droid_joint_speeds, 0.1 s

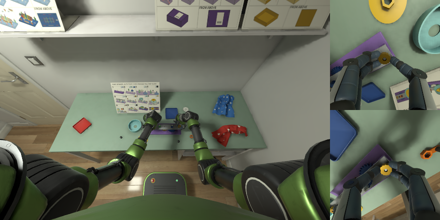R joints -6 6 77 33 -58 121, 534 -122 872, 0 -1 -100, -60 -80 1, 18, tips 0 -18 144, 12 16 147, -12 18 146. L joints -20 10 71 -40 -73 -97, 534 125 871, 0 -1 -100, 60 80 -1, 19, tips 0 19 145, 12 -18 146, -12 -16 146. Torso joints 804. Base. Head 0 57. Camera 103 0 1796, 54 0 -84, 0 -100 0

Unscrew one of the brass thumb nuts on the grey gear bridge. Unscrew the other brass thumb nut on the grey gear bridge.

[0.03, 0.43, -0.57, 0.02, -1.25, -1.75, 0.97, 0.000, 0.010, -0.010, 0.000, -0.013, -0.010, 0.000, -0.012, -0.009, 0.05, 0.48, -0.70, 0.34, -1.07, 1.68, 0.97, 0.000, 0.000, 0.000, 0.000, 0.000, 0.000, 0.000, 0.000, 0.000, 0.000, 0.000, 0.000, 0.00, 0.00, 0.00]
